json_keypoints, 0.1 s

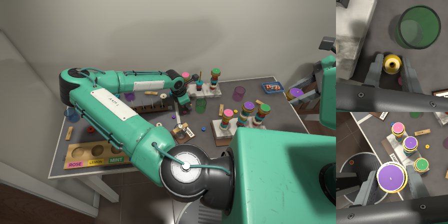R 370 -54 338, 7 49 -87, 99 -13 0, 46. L 536 270 33, 15 -34 -93, -92 -38 -1, 28. Base. Camera -59 250 788, 57 13 -81, 15 -99 -4
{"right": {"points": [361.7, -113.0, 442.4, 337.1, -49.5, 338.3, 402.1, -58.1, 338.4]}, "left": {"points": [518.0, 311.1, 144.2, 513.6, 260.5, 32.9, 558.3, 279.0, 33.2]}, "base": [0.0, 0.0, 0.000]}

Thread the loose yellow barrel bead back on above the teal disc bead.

{"right": {"points": [361.2, -113.0, 442.7, 343.1, -50.4, 338.6, 395.3, -57.3, 338.6]}, "left": {"points": [519.2, 310.1, 183.3, 520.3, 262.0, 71.9, 553.8, 275.8, 72.1]}, "base": [0.0, -0.1, 0.000]}
